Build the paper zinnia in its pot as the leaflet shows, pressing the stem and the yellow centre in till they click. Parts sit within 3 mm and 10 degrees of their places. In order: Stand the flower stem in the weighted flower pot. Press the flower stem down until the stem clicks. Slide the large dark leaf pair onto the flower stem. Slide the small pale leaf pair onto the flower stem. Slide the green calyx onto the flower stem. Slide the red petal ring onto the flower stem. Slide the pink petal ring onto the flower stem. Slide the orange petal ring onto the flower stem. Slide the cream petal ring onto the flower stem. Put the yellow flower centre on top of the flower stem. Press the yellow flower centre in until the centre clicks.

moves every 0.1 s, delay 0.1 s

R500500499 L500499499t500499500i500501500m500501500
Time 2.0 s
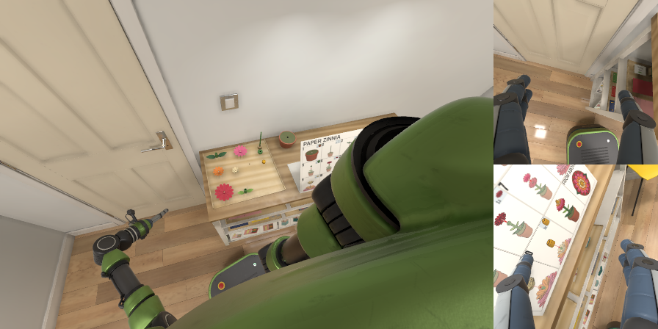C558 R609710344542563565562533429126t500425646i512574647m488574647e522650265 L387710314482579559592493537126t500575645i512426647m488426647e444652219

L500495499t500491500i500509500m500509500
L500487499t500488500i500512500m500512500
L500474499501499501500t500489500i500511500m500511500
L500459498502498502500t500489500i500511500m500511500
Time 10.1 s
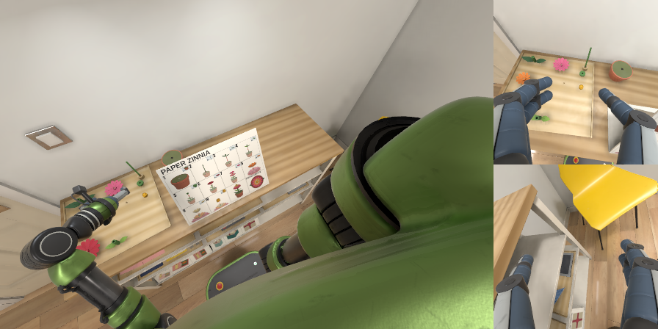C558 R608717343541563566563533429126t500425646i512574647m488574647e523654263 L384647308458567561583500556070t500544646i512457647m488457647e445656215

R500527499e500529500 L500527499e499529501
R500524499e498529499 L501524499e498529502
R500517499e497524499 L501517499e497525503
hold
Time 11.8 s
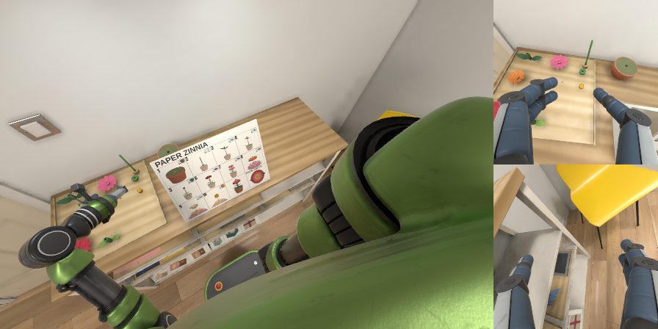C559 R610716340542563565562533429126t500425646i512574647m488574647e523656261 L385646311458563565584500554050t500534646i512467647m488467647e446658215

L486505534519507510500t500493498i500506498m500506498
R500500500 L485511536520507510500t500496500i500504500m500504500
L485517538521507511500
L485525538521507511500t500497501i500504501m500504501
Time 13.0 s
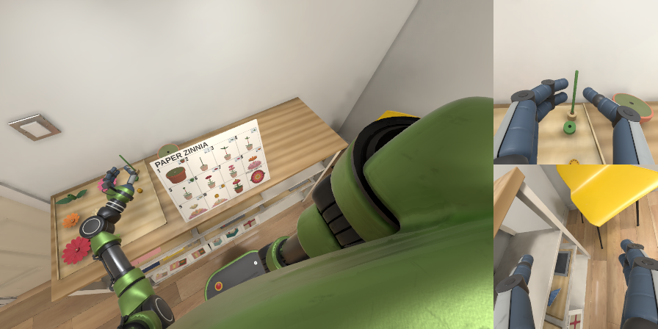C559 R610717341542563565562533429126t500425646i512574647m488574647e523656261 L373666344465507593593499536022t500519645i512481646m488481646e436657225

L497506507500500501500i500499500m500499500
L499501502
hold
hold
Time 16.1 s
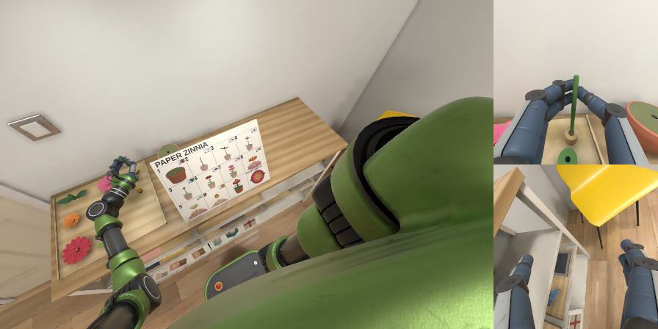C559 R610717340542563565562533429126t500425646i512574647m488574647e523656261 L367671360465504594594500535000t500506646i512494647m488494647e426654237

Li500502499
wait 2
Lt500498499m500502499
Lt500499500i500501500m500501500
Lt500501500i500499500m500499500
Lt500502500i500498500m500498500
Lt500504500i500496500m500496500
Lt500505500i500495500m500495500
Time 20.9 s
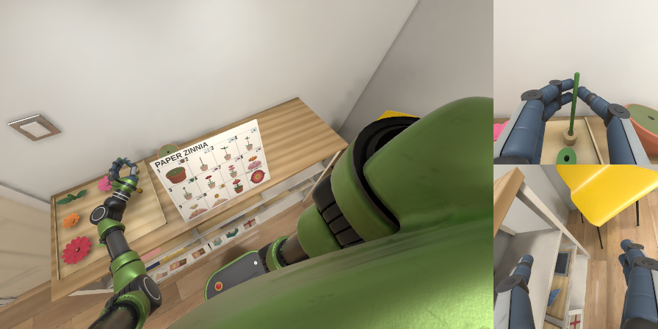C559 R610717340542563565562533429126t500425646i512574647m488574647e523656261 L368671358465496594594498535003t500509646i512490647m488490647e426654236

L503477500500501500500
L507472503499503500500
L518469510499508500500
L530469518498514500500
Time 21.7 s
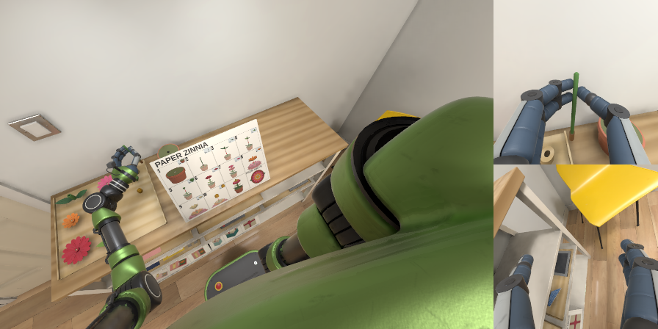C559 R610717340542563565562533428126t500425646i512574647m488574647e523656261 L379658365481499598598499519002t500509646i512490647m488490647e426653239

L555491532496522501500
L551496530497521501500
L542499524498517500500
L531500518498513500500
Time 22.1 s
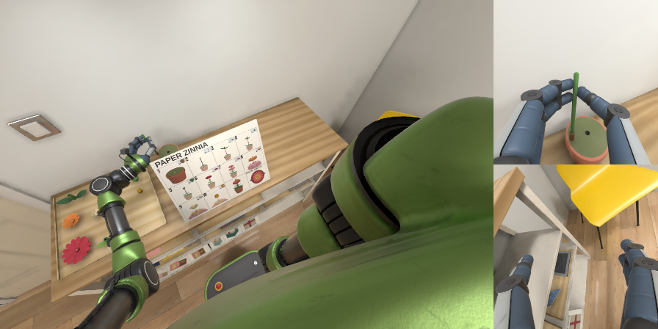C559 R610717340542563565562533428126t500425646i512574647m488574647e523656261 L397655375504503600600499496002t500509646i512490647m488490647e424650248

L519500510499508500500
L510500504499505500500
L504500501
hold
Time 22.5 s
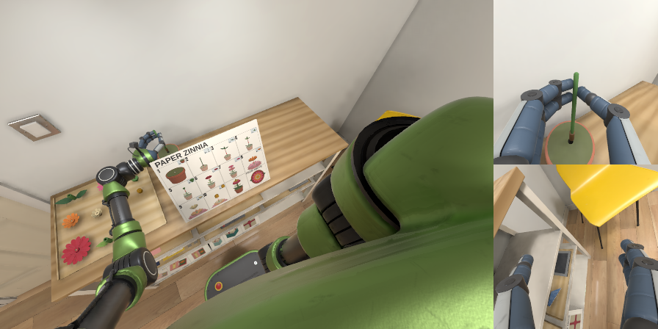C559 R610717340542563565562533428126t500425646i512574647m488574647e523656261 L405655380516504599599499484002t500509646i512489647m488490647e423647253

hold
hold
hold
hold
L499499499i500504498m500503499
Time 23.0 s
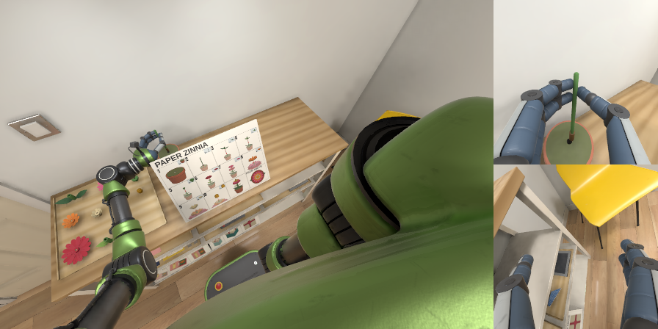C559 R610717340542563565562533428126t500425646i512574647m488574647e523656261 L405655380517505598599499483002t500509646i512489647m488490647e422647254

hold
hold
hold
hold
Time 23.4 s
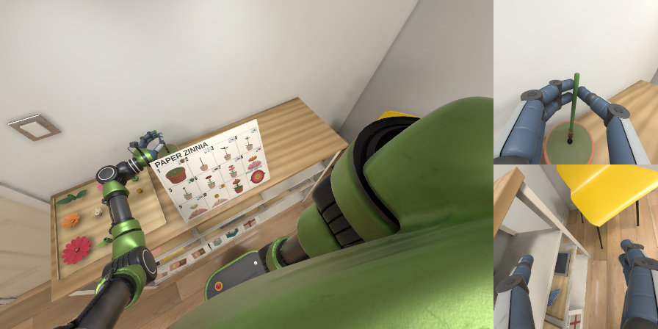C559 R610717340542563565562533429126t500425646i512574647m488574647e523656261 L405655380517504598599499483002t500509646i512490646m488490647e422647254

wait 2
L501501498499500500500
L501502498498500501500
L501504498
L501504498498500501500i500502499
hold
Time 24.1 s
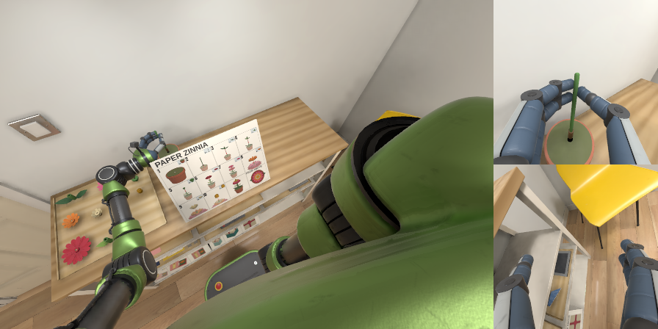C559 R610717340542563565562533428126t500425646i512574647m488574647e523656261 L405656380517506598599499483002t500509646i512490646m488490647e422647254

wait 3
L500499499
hold
hold
L499499500
L498500500
hold
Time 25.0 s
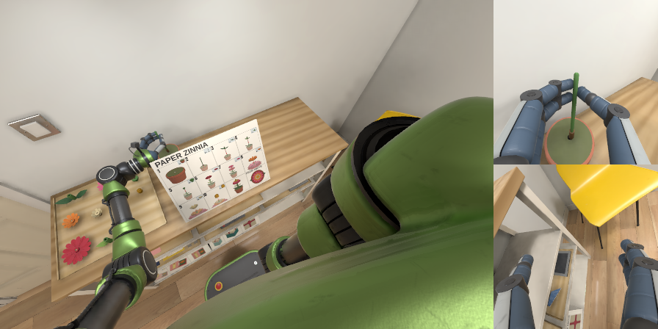C559 R610717340542563565562533429126t500425646i512574647m488574647e523656261 L405657380517507598599499483002t500509646i512490646m488490647e422647253

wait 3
L500499499
hold
hold
L500500499
L500502499
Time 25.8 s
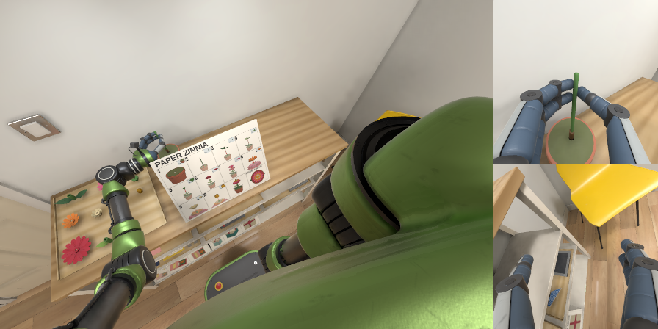C559 R610717340542563565562533429126t500425646i512574647m488574647e523656261 L404657380517507598599499483002t500509646i512490646m488490647e422647254

L500503499
L500504499
hold
hold
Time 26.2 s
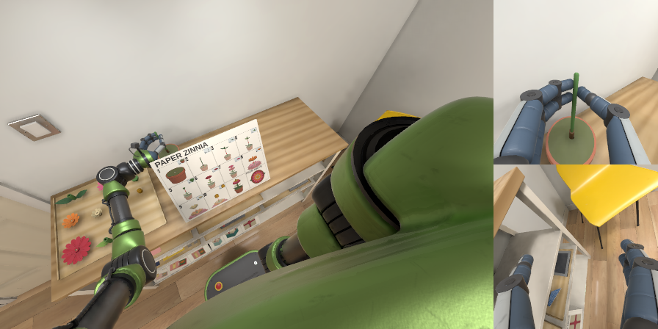C559 R610717340542563565562533429126t500425646i512574647m488574647e523656261 L404658380517507598599499483002t500509646i512490646m488490647e422647254

hold
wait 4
L501504499
L501509499
L501513499
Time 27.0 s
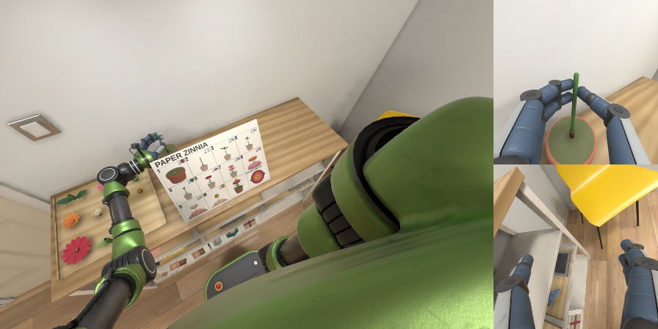C559 R610717340542563565562533429126t500425646i512574647m488574647e523656261 L404659380517507598599499483002t500509646i512490646m488490647e422647254

L500513499
hold
hold
L500501499
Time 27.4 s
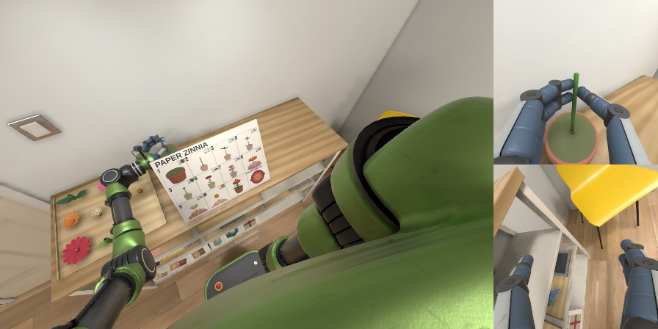C559 R610717340542563565562533428126t500425646i512574647m488574647e523656261 L404663380517507598599499483002t500509646i512490646m488490647e422646255

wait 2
Lt500497499i500502500
Lt500499500i500501500m500501500
Lt500501500i500499500m500499500
Lt500502500i500498500m500498500
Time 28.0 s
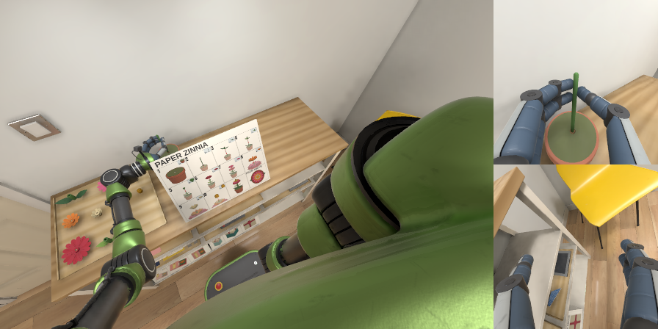C559 R610717340542563565562533428126t500425646i512574647m488574647e523656261 L404663380517507598599499483003t500509646i512489647m488490647e422646255

Lt500503500i500496500m500496500
Lt500505500i500495500m500495500
Lt500508500i500494500m500494500
Li500497500
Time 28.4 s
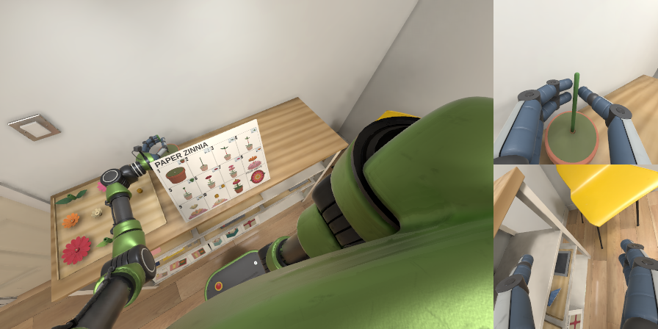C559 R610717340542563565562533429126t500425646i512574647m488574647e523656261 L404663380517507598599499483010t500513646i512486647m488486647e422646255

Li500498500
hold
hold
hold
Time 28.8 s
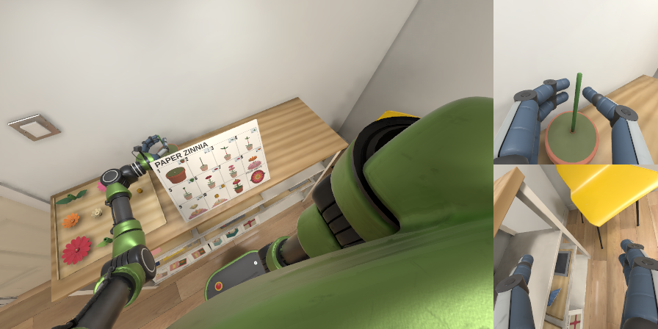C559 R610717340542563565562533429126t500425646i512574647m488574647e523656261 L404663380517507598599499483020t500519646i512483647m488482647e422646255

hold
hold
hold
hold
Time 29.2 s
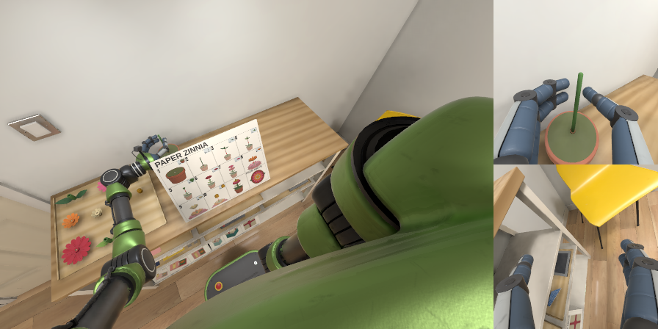C559 R610717340542563565562533429126t500425646i512574647m488574647e523656261 L404663380517507598599499483020t500519646i512482647m488482647e422646255

L501491499
L501481499
L502468498
L504461498
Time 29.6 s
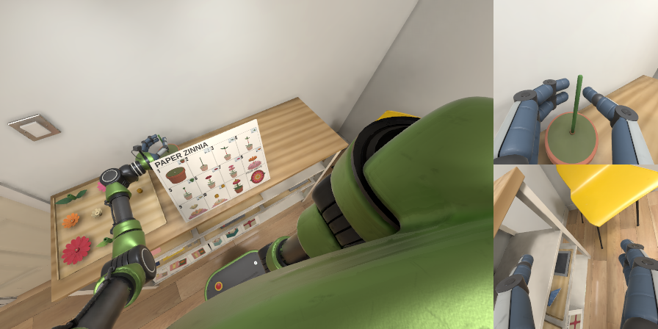C559 R610717340542563565562533428126t500425646i512574647m488574647e523656261 L405661380517507598599499483020t500519646i512482647m488482647e422646254

L510464497
L516473497
L517487497
L514498498
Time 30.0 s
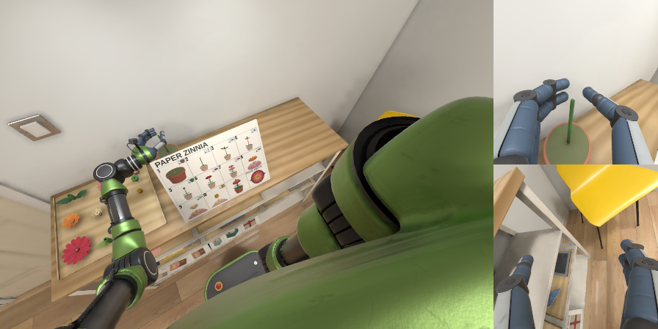C559 R610717340542563565562533428126t500425646i512574647m488574647e523656261 L407651380517507598599499483020t500519646i512482647m488482647e423648253

L509506499
L505510499
L502512499
L501513498m500500499
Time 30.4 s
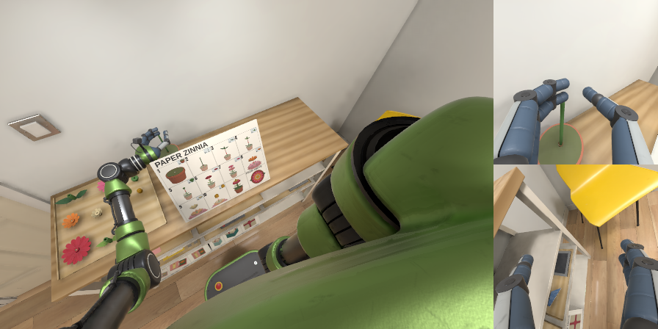C559 R610717340542563565562533428126t500425646i512574647m488574647e523656261 L410651380517507598599500483020t500519646i512482647m488482647e425648252

L500513498499500500500
L500511499
L500505499
L499500499m500502500
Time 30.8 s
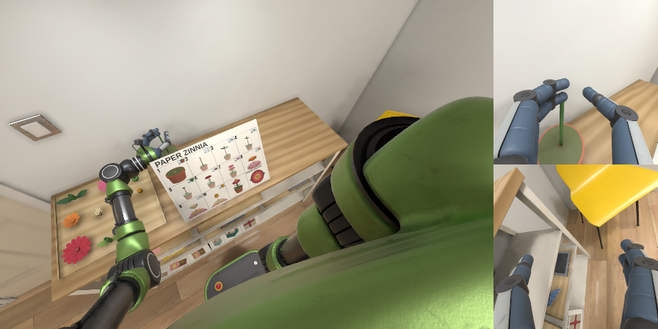C558 R611715343542563565562533429126t500425646i512574647m488574647e525654263 L411650381516505599599501484021t500519646i512482647m488481647e426647254

L497494499
L494490500
L489492500m500504499
L485497500
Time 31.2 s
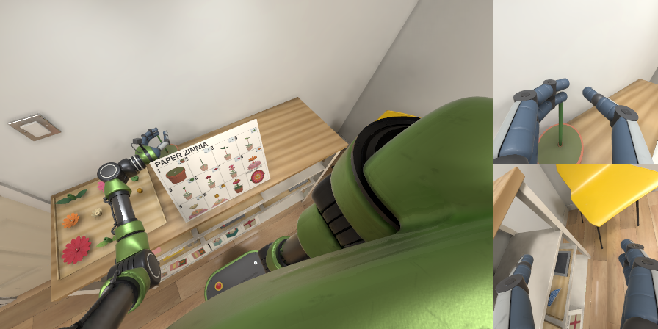C559 R610717341542563565562532428126t500425646i512574647m488574647e523656261 L410651380516507598599500484021t500519646i512482647m488481647e425648252

L487507499m500501500
L491515499m500499500
L495520498
L498522498
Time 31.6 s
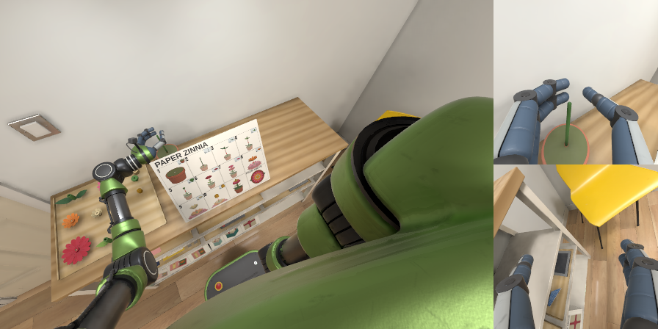C559 R610716340542563565562533429126t500425646i512574647m488574647e523656261 L406652380517507598599500483020t500519646i512482647m488483646e423647253

L500522498
L500519499
L500513499
L500507499
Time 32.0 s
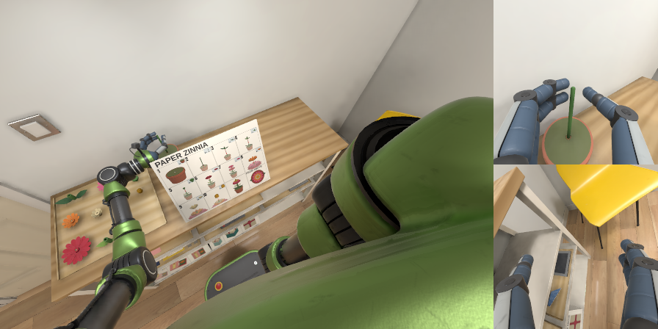C559 R610717340542563565562533429126t500425646i512574647m488574647e523656261 L405658380517507598599500483020t500519646i512482647m488482646e422647253

hold
hold
hold
L498499498t500494499i500504500m500503500
L497499498i500505500m500504500
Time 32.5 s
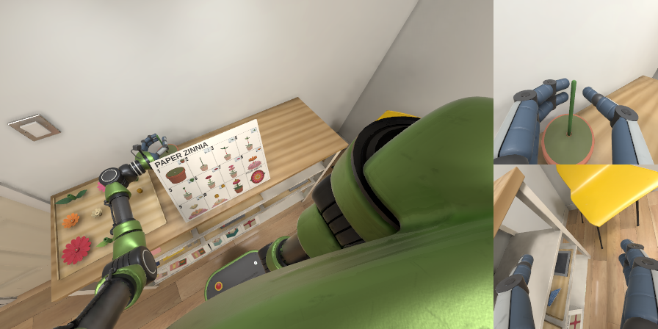C559 R610717340542563565562533429126t500425646i512574647m488574647e523656261 L405660380516507598599500483020t500519646i512482647m488482646e422647254

L496499498t500494499i500505500m500504500
Lt500495500i500505500m500504500
Lt500496500i500505500m500504500
Lt500496500i500505500m500504500
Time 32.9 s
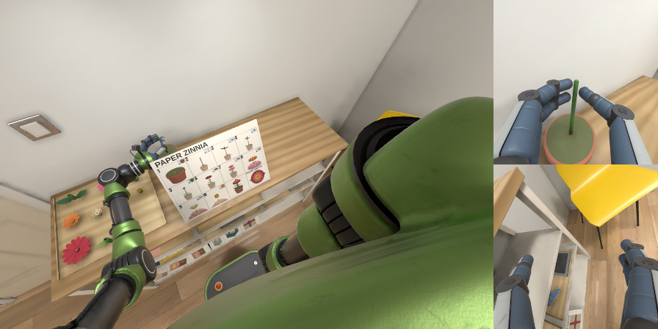C559 R610717340542563565562533429126t500425646i512574647m488574647e523656261 L404660379517507598599500483009t500513645i512487647m488486646e422647254

Lt500501500i500505500m500504500
Lt500501500i500501500m500504500
Lt500499499i500502499m500500499
Lt500494498i500503498m500501499
hold
Lt500496499i500503499
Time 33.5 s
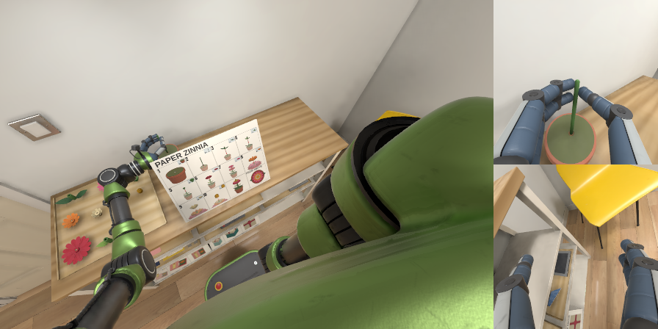C559 R610717340542563565562533428126t500425646i512574647m488574647e523656261 L404660379517507598599500483004t500511645i512491647m488490646e422647254

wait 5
L500497499
L500495498
hold
L500495498500500500500
hold
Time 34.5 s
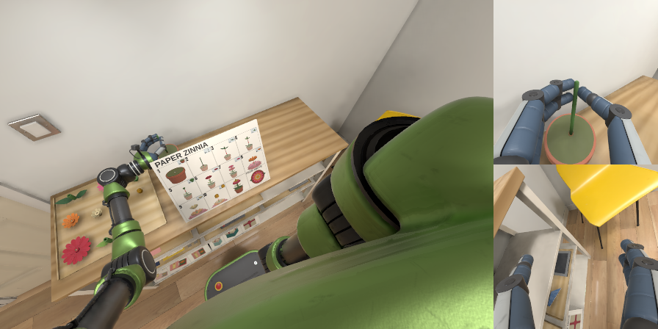C559 R610717340542563565562533428126t500425646i512574647m488574647e523656261 L404660379517508598599500483004t500511645i512490647m488489646e422647254

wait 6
Lt500498499i500502499m500501500
Lt500499500i500501500m500501500
Lt500502500i500498500m500498500
L500499499t500503500i500497500m500497500
Lt500504500i500496500m500495500
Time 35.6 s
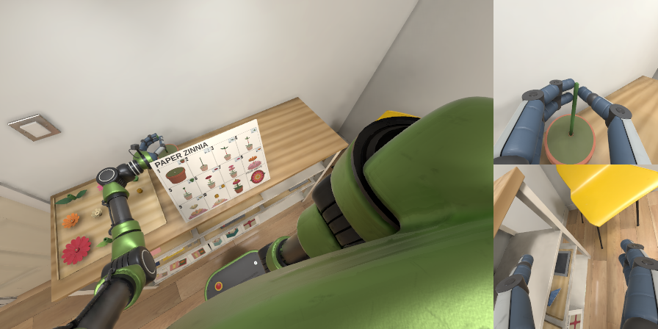C559 R610717340542563565562533428126t500425646i512574647m488574647e523656261 L404659379517508598599500483005t500511646i512490647m488489646e422647253

Lt500508500i500491500m500492500
Lt500509500i500490500m500492500
hold
Lt500504500
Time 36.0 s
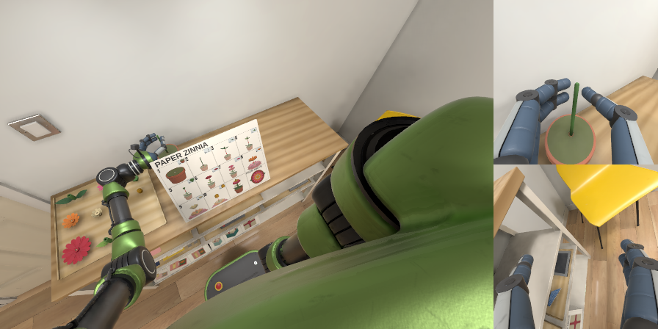C559 R610717340542563565562533428126t500425646i512574647m488574647e523656261 L404659379517508598599500483020t500519646i512482647m488482646e422647254

Lm500498500
hold
Li500500499
L500497496
L499494490
L497491484
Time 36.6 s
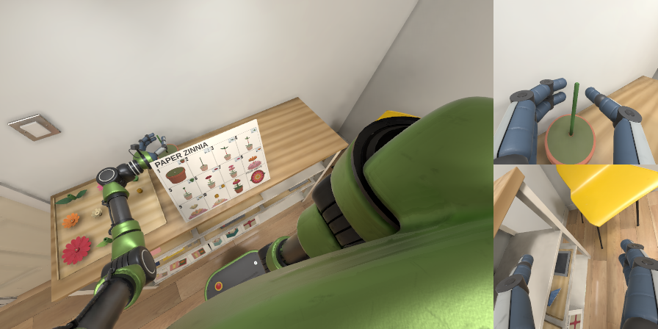C559 R610717340542563565562533428126t500425646i512574647m488574647e523656261 L404659379517508598599500483028t500523646i512478646m488478646e422647254

L495488478500499500500
L486488473497497500500
L472489471493493500500
L458493469489489501500
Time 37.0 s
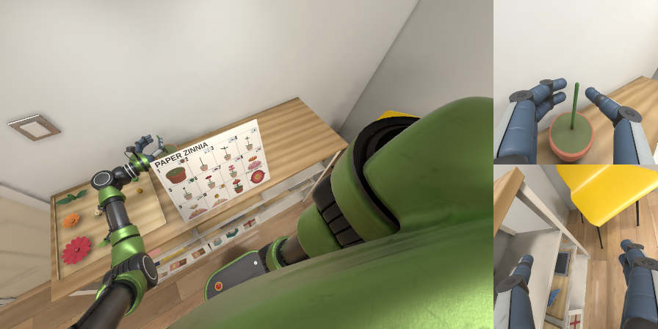C559 R610717340542563565562533429126t500425646i512574647m488574647e523656261 L402656374516508598599500484028t500523646i512478646m488478646e423649249

L446495469486485501500
L439497469484483502500
L436497470483482502500
L435499470483482502500
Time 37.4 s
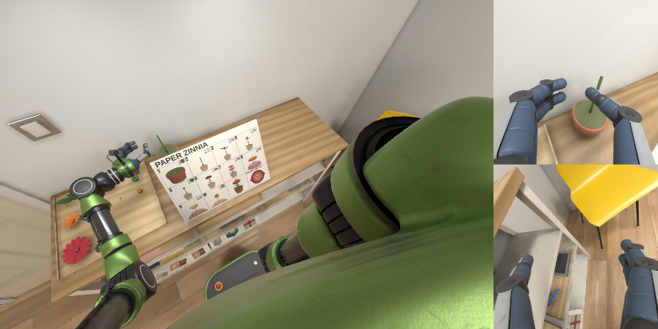C559 R610717340542563565562533429126t500425646i512574647m488574647e523656261 L387655365502521598600499498028t500523646i512478646m488478646e422651244

L435501470483482502500
L435504470483481502500
L435506470483481502500
L436509470483481502500
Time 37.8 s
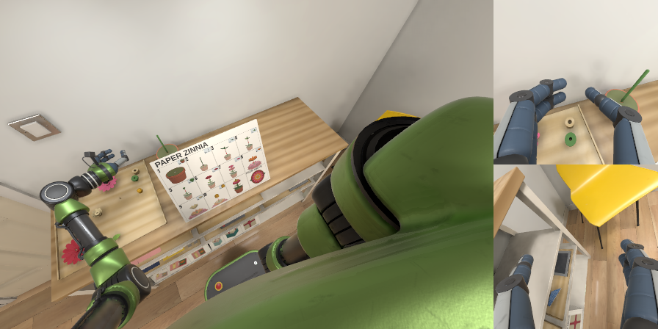C559 R610717340542563565562533429126t500425646i512574647m488574647e523656261 L369655357486536592599502514028t500523646i512478646m488478646e418650242

L436512471483482502500
L437514472483482502500
L437518472483482501500
L438520472483482502500
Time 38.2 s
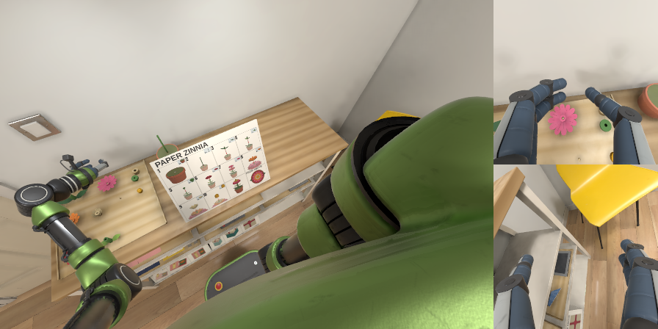C559 R610717340542563565562533429126t500425646i512574647m488574647e523656261 L349659348469552580594508532028t500523646i512478646m488478646e413648243

L439522472483482501500
L439523473484482502500
L439523473484483502500
L443527475485484502500
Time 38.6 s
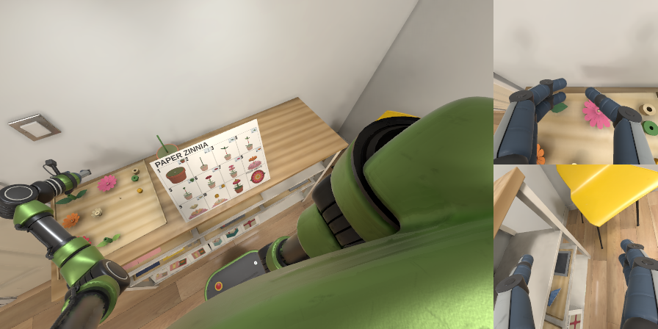C559 R610716340542563565562533429126t500425646i512574647m488574647e524656261 L329666339454564562587517547028t500523646i512478646m488478646e406644245

L450530477486486502500
L463532483489489501500
L478530489
L489523494
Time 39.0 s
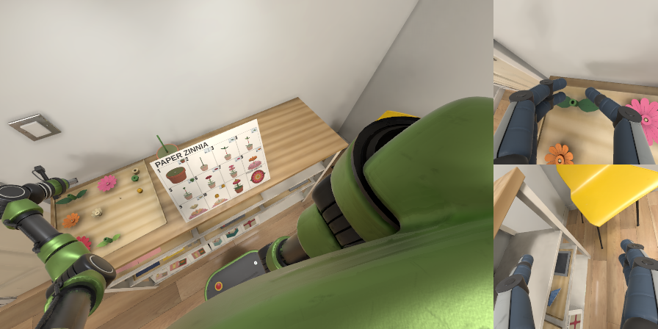C559 R610716340542563565562533429126t500425646i512574647m488574647e524656261 L310676331444572541577527558028t500523646i512478646m488478646e398639248

L497514497
L500506498
hold
hold
